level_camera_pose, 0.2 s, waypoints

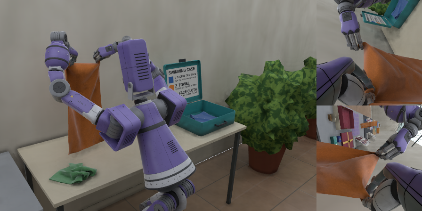R -374 326 1756, -63 58 52, -68 -7 -73, 0, tips 18 45 122, 23 57 126, 3 56 125, -12 51 121. L -514 325 1590, -44 82 37, -59 5 -81, 1, tips 16 -44 122, 21 -60 125, 4 -60 125, -13 -54 122. Base. Camera 922, 1 33 94, 100 -3 0
R407582689437558552432493427000t500500500i500500500m500500500r500500500 L371581647456582537441505419001t500500500i500500500m500500500r500500500 B500500500

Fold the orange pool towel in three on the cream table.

R407581689t501524487i497482491m501490495 L372581647456582537441505419000t503477488i498518493m500509496 B519434467
